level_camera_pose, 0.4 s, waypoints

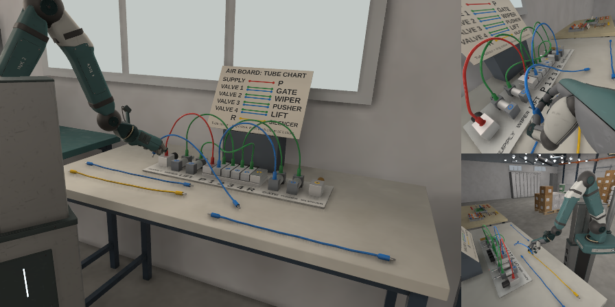R -268 382 1256, 1 66 75, 97 19 -17, 2, tips 18 35 106, 19 58 107, 7 46 63. Base. Camera 502, 1 29 96, 100 -4 0
R433595564501566575597519483002t500500500i500500500m500500500 B500500500

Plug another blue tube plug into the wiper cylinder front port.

R442600586504559580600500495000t501517491i503485490m500500499
